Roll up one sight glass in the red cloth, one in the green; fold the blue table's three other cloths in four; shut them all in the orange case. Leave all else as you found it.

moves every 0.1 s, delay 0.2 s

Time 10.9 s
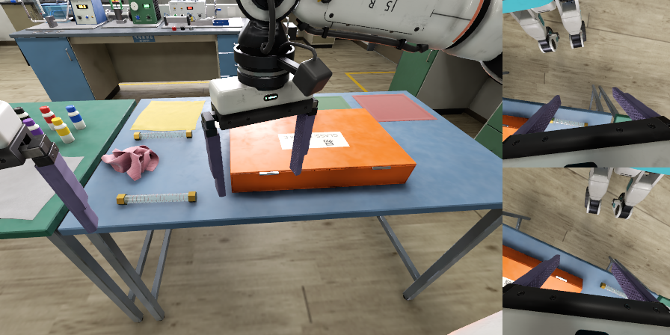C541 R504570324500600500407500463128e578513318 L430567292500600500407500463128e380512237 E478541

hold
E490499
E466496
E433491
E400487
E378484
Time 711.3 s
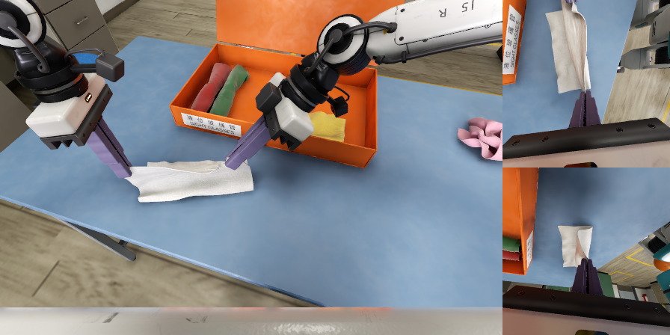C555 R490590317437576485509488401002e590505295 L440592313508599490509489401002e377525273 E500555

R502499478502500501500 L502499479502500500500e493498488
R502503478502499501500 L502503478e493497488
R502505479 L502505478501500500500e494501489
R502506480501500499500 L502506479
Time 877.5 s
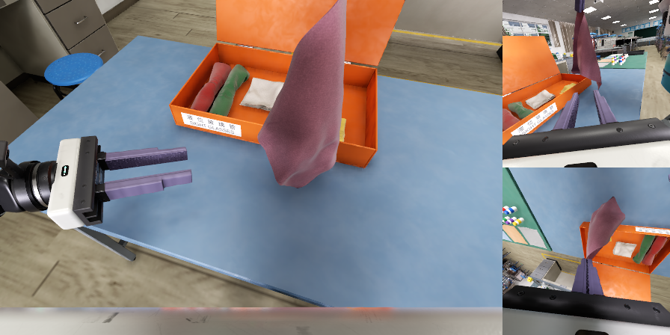C555 R523520320546578542416525548002e563465268 L475577308594518531531500405037e363537237 E500555

hold
hold
hold
hold
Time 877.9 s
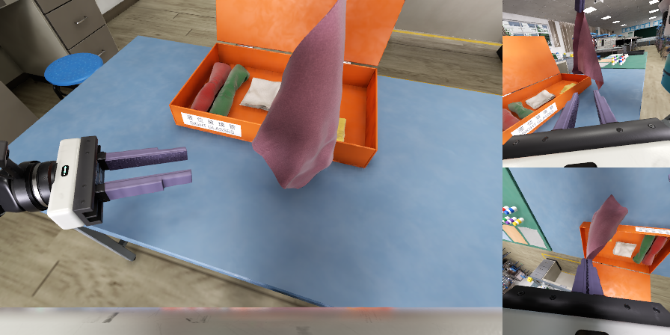C555 R523520320546578542416525548002e563465268 L475577308594518531531500405037e363537237 E500555

hold
hold
hold
hold
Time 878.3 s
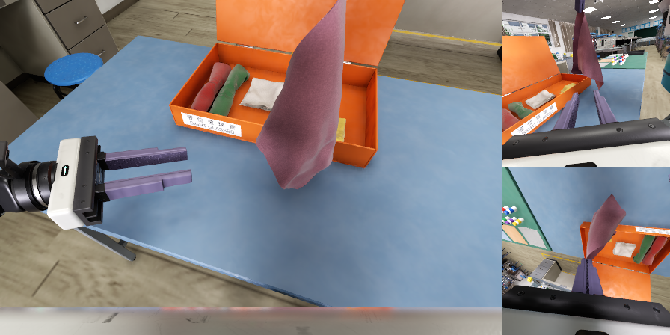C555 R523520320546578542416525548002e563465268 L475577308594518531531500405037e363537237 E500555

hold
hold
hold
hold
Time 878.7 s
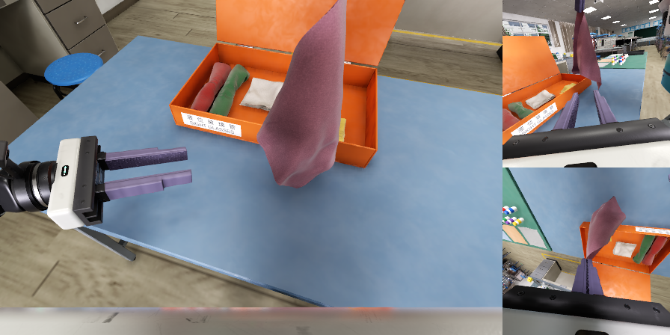C555 R523520320546578542416525548002e563465268 L475577308594518531531500405037e363537237 E500555

hold
hold
hold
hold
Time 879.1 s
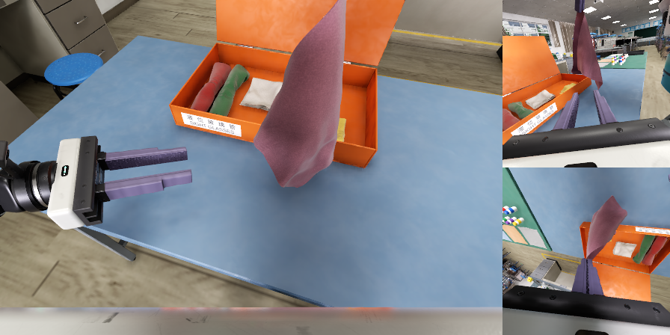C555 R523520320546578542416525548002e563465268 L475577308594518531531500405037e363537237 E500555

hold
hold
hold
hold
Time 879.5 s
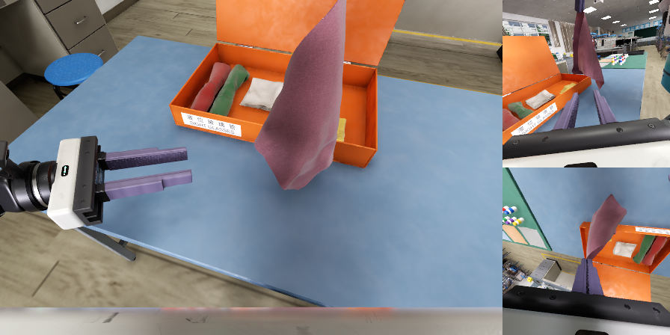C555 R523520320546578542416525548002e563465268 L475577308594518531531500405037e363537237 E500555

hold
hold
hold
hold
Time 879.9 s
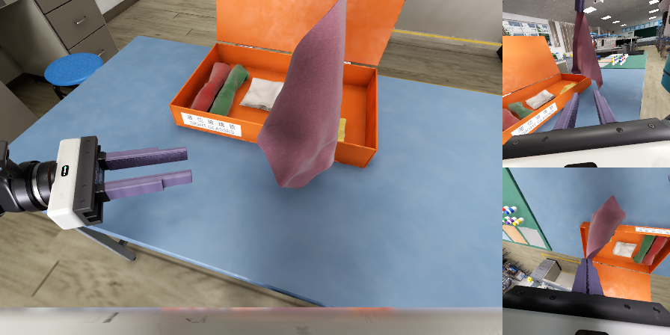C555 R523520320546578542416525548002e563465268 L475577308594518531531500405037e363537237 E500555

hold
hold
hold
hold
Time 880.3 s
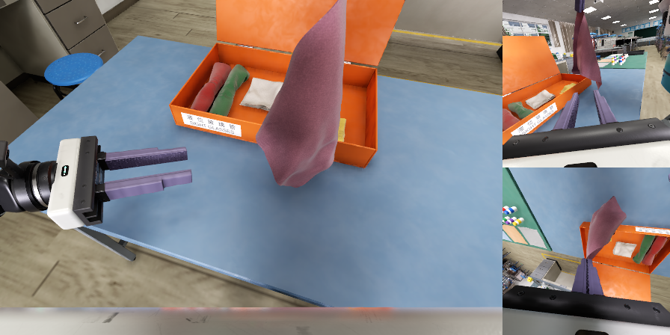C555 R523520320546578542416525548002e563465268 L475577308594518531531500405037e363537237 E500555

hold
hold
hold
hold
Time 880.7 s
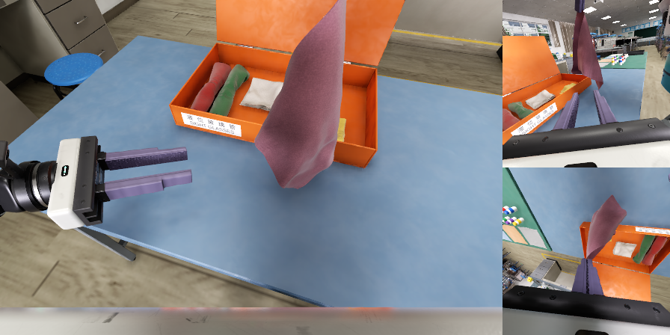C555 R523520320546578542416525548002e563465268 L475577308594518531531500405037e363537237 E500555

hold
hold
hold
R499500501500499501500
R499500502499498501500
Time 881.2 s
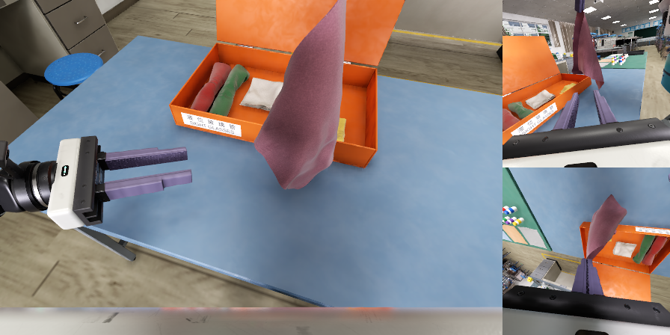C555 R523520320546578542416525548002e563465268 L475577308594518531531500405037e363537237 E500555

R499500504499496502500
R499501507499495503500
R499501509498494503500
R497501510498492504500
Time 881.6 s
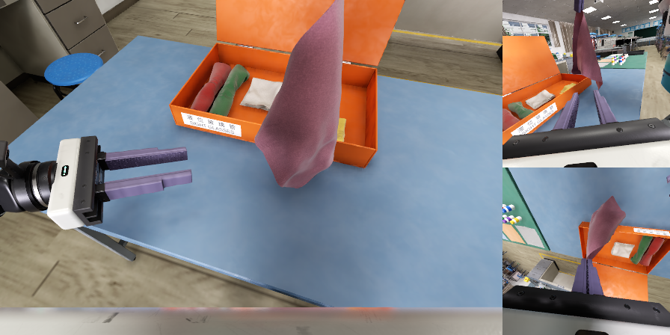C555 R523520321544579543414524545002e564466268 L475577308594518531531500405037e363537237 E500555

R497501511498490505500
R497501511498489505500
R497501511498489505500
R497501509499489505500
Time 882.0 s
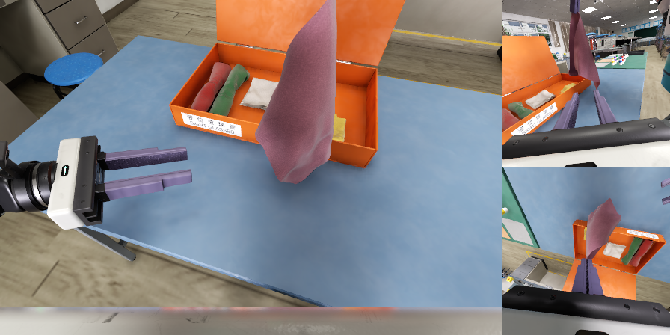C555 R522520326534583545408520534002e570467270 L475577308594518531531500405037e363537237 E500555

R497501507501489505500
R498501505502489504500
R498501504503489504500
R498500503504489504500e519503496
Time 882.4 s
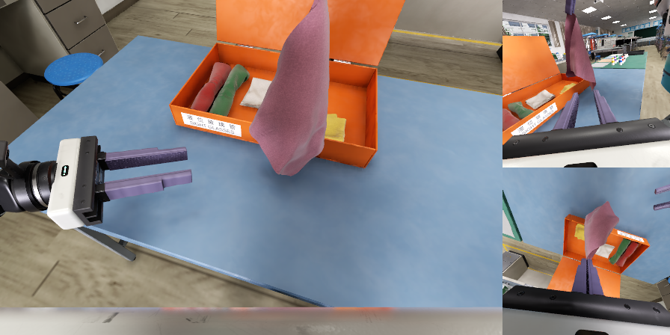C555 R521521330520585548402513518002e578470272 L475577308594518531531500405037e363537237 E500555

R498500501504489504500
R498500501504489504500
R498501501504489503500
R498501501504490503500
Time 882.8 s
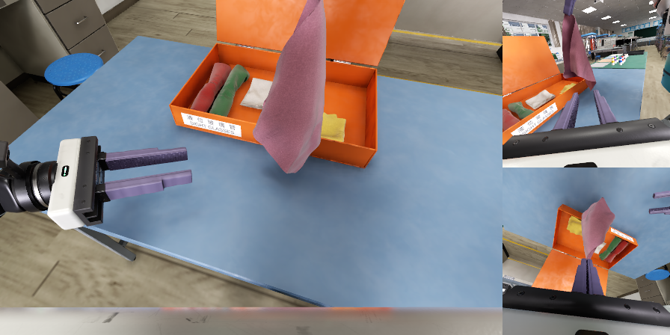C555 R520521331507583555400507502002e587473271 L475577308594518531531500405037e363537237 E500555

R498501500505490504500
R499500500505489504500
R499500499505489504500
R498501499505490504500
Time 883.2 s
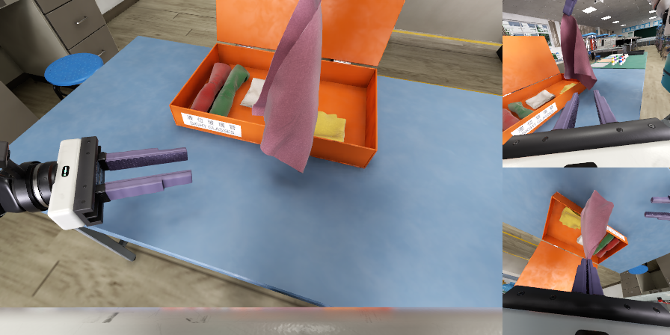C555 R519522331491578561401502484002e598478269 L475577308594518531531500405037e363537237 E500555

R498501499506490503500
R499501498506491503500
R499501498504494502500
hold
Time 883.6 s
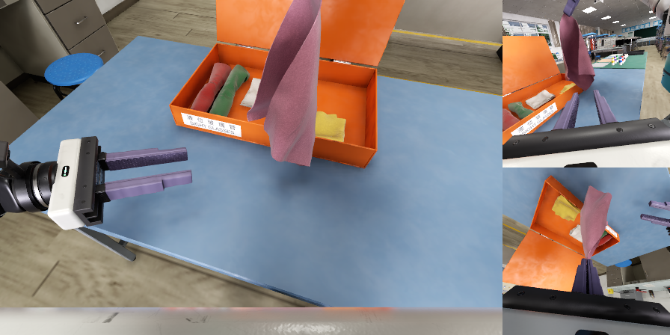C555 R518522331478572566405499469002e607484268 L475577308594518531531500405037e363537237 E500555

hold
hold
hold
hold
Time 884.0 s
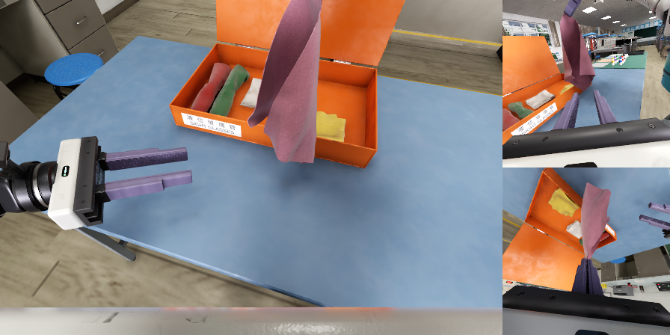C555 R518522330474570566406498466002e608485268 L475577308594518531531500405037e363537237 E500555

R500500499503496502500
R500501498506492504500
R500501497507491504500
R499501497507491504500e519515490
